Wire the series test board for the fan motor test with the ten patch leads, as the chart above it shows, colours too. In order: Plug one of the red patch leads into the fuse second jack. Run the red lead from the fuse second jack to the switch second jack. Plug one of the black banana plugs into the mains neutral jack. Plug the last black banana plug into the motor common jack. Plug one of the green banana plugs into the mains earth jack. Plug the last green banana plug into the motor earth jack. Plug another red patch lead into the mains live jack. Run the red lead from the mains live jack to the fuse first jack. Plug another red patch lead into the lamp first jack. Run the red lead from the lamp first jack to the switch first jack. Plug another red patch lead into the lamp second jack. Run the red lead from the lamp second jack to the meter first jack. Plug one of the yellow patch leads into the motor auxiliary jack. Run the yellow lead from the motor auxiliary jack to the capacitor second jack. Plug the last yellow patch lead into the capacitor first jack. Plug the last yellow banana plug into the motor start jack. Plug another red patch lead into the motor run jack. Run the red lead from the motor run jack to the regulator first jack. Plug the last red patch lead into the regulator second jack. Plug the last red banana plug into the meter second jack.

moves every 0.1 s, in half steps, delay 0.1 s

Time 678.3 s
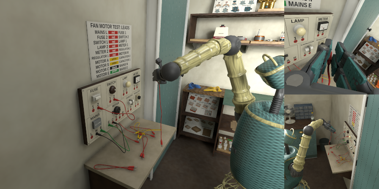C520 R523560491481534592598500521010e629516506

hold
hold
hold
hold
hold
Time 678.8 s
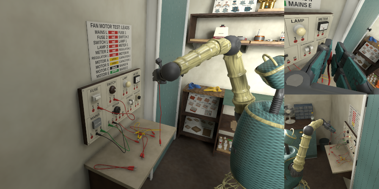C520 R523560491480534592598500521010e629516506

hold
hold
hold
hold
hold
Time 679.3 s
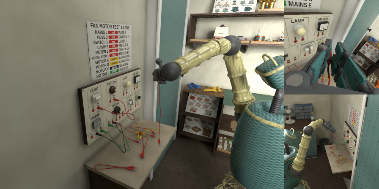C520 R523560491480534592598500521010e629516506

hold
hold
hold
hold
hold
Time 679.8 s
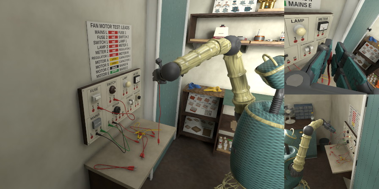C520 R523560491481534592598500521010e629516506

hold
hold
hold
hold
hold
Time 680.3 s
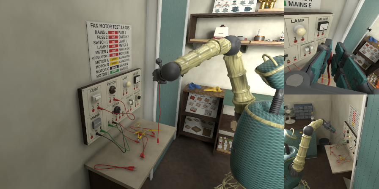C520 R523560491480534592598500521010e629516506

hold
hold
hold
hold
hold
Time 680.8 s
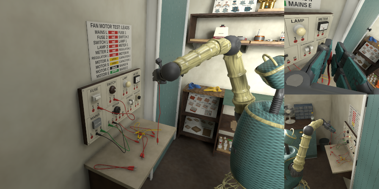C520 R523560491480534592598500521010e629516506

hold
hold
hold
hold
hold
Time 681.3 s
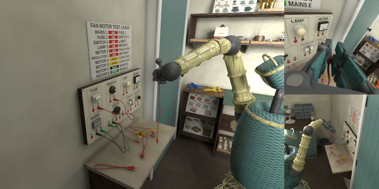C520 R523560491480534592598500521010e629516506

hold
hold
hold
R493528496
R486560489500498500500
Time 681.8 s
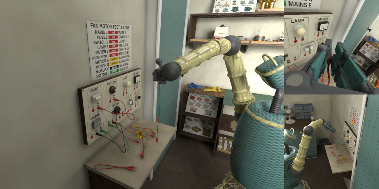C520 R523560491480534592598500521010e629516506

R476584470500492500500e463520484
R476590447500486500500e458522477
R475586427500478500500e462522467
R475578416500474500500e468522464
R475574410500470500500e469522463
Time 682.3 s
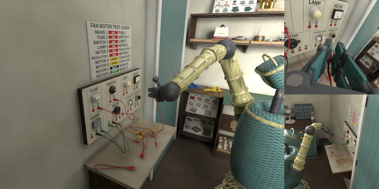C520 R516583478469534589595500533010e620521500

R473572409499468499500e471522464
R468572409499466499500e469524466
R463574413499466501500e468528467
R458576416499464501500e465530470
R454576421500462500500e464532474
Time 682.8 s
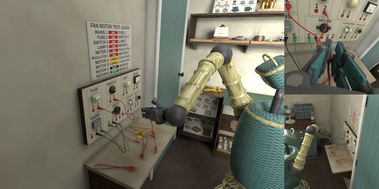C520 R507604454445534576581500558010e611528490

R448576427500462500500e442544500
R444576431500462500500e432552513
R432574444500464503500e441552502
R424570453502468504500e449552487
R411562472503476506500e450554486
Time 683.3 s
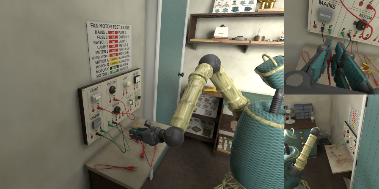C520 R491624435423532555558500581010e597540486

R398554495504484507500e449558487
R392538519504490507500e450556497
R391522532e451556511
R392508544500500503500e442564544
R395500553e445562550
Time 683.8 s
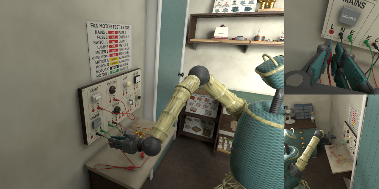C520 R464636437417527549550500586010e583556484

R411498551e464544535
R436494536e479528516
R467494521e489514509
hold
R499496504
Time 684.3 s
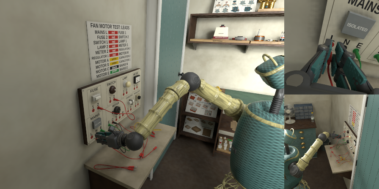C520 R447636446417527549551500586010e574567491

hold
hold
hold
hold
R499498501
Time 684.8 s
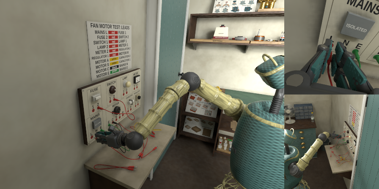C520 R446636447417527549551500586010e574567492

hold
hold
hold
R493500504499500499500
R483502509497500494500
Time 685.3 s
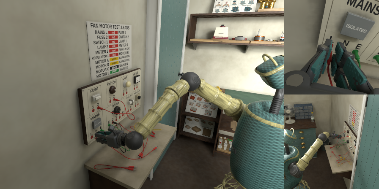C520 R446636447417527549551500586010e574567492

R483502509
R486500506
R490500505
R490500505
R493500504
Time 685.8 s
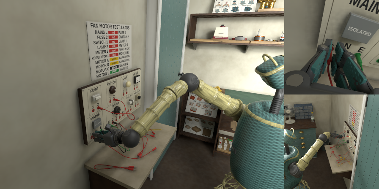C520 R442636449418530548550500586010e572569493

hold
hold
hold
hold
R497500503504500507500
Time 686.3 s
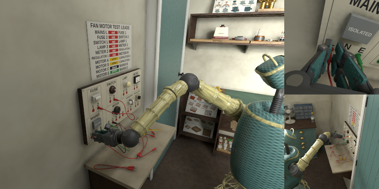C520 R442636449418530548551500586010e572569493

R494502503509500517500e498508487
R494500503511500521500
R496500504510500518500
R495498506506500511500
R490498507503500506500
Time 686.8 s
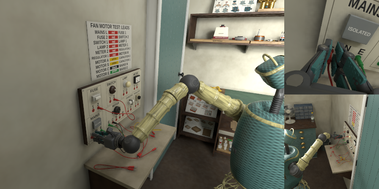C520 R441636449415516549550500587010e572571489

R485498510
R479498513
R475498515
R472500518
R468502519
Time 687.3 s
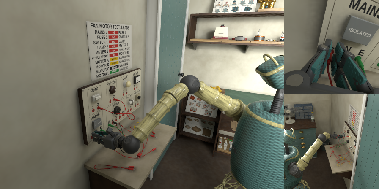C520 R441636449415516550550500586011e572571488

R467500521
hold
R478500515
R490500507e496508504
R500500503502500504513
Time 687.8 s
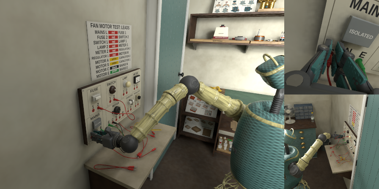C520 R439636450415516550550500586010e571572488

R502500504
hold
hold
hold
R501500496
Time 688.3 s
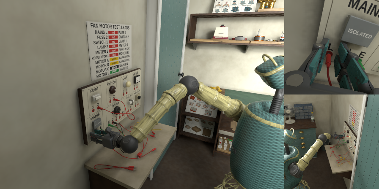C520 R439636451414514550550500586023e571572489

R501500499
hold
hold
R514500494500496500500
R525500488500492500500
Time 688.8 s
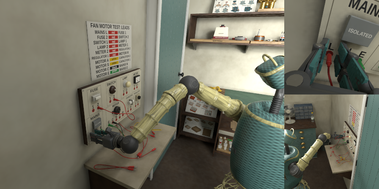C520 R439636450414514549550500587023e571572489

R522498491
hold
hold
hold
R500498500500500500476
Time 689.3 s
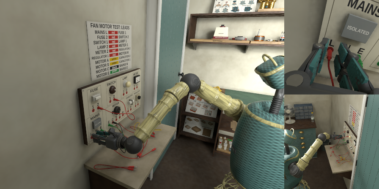C520 R443637449413514547547500588023e573569489

R500498500
hold
hold
R499498501
R489498506e493508507
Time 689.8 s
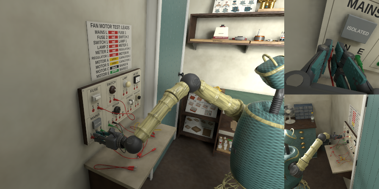C520 R443636449413514547547500588010e573569489

R479498511e490512510
R474500514
R476502513
hold
R478500512
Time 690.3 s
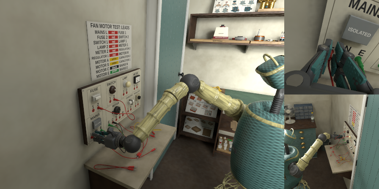C520 R441636449413516547547500588010e572570490

hold
R481500512
R486500509
R492500506502498504514
R492500506
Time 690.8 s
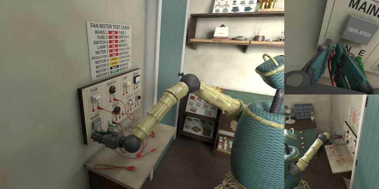C520 R441636449413516547547500588010e572570490

R492500506500500503500
hold
hold
hold
hold
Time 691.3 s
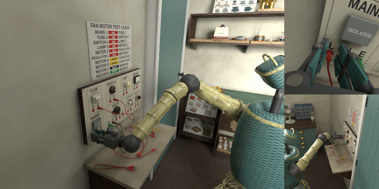C520 R440636450413514546547500588024e572570490

hold
hold
R501500499
hold
R501500499
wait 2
R521500489
R546498477e514480494
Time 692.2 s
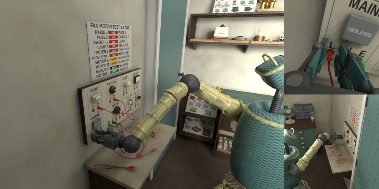C520 R441637450413514546547500588024e572570490

R567496464e517474497
R578496458e510480512
R592496452e512478508
R603496449e522470491
R609492446499504499500e529464478
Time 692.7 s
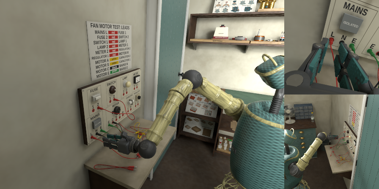C520 R462636439412515546546500589024e576564490

R610494450496508493500e528468477
R611496470490522482500e522474488
R614500492482540472503e511486500
R603510528475562471500e492506509
R588526561471580473504e475528521
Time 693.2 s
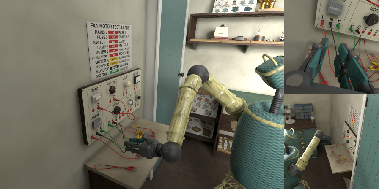C520 R489635430423528557560501580025e582556487

R576540580467588477500e466540536
R568540583467588483500e465540549
R554530568476572488500e485514533
R540524548483554492500e505490510
R523512525490532496500e510486498
